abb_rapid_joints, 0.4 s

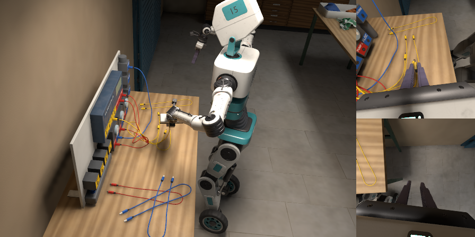R joints 132 90 -127 114 -92 81 -161, 415 -439 190, 24 3 -97, 10 -100 0, 32. L joints 81 100 -106 134 102 -37 -45, 327 251 108, 29 -58 -76, -90 -45 0, 12. Torso joints 387. Base. Camera -196 1679 1274, 25 -76 -59, -93 -35 6
T_ROB_R: MoveAbsJ [132.1,89.7,-126.5,114.0,-92.1,81.4,-161.2], vmax, fine, tool0;
T_ROB_R: g_MoveTo 32.0;
T_ROB_L: MoveAbsJ [80.5,100.1,-106.3,133.6,101.9,-37.2,-45.5], vmax, fine, tool0;
T_ROB_L: g_MoveTo 12.2;
Set_torso [386.8];
Set_base [0.0,0.0,0.0];

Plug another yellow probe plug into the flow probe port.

T_ROB_R: MoveAbsJ [131.9,89.6,-126.7,114.0,-92.2,81.1,-161.2], vmax, fine, tool0;
T_ROB_L: MoveAbsJ [85.2,116.0,-105.7,134.3,103.3,-40.5,-41.8], vmax, fine, tool0;
T_ROB_L: g_MoveTo 0.2;
Set_torso [389.0];
Set_base [0.1,0.1,0.0];
